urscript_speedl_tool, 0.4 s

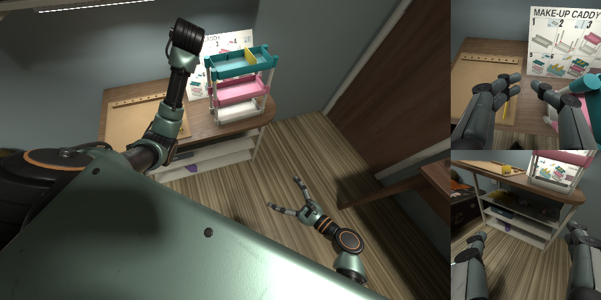R 233 641 191, -55 35 76, 74 -23 63, 126, tips 0 -75 146, 12 74 147, -12 74 147. L -161 378 613, -28 71 64, 93 5 35, 15, tips 0 17 145, 12 -16 147, -12 -16 147. Base. Camera 677, 0 86 52, 100 0 0

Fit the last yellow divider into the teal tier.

speedl(in_tool([0.000, 0.000, 0.000, 0.00, 0.00, 0.00]), a=5) # right
rq_move(0) # right
set_thumb([0.000, 0.000, 0.000]) # right
set_index([0.000, 0.000, 0.000]) # right
set_middle([0.000, 0.000, 0.000]) # right
speedl(in_tool([-0.169, -0.095, 0.124, -0.01, -0.01, 0.03]), a=5) # left
rq_move(224) # left
set_thumb([0.000, 0.000, 0.000]) # left
set_index([0.000, 0.000, 0.000]) # left
set_middle([0.000, 0.000, 0.000]) # left
set_base([0.000, 0.000, 0.000])
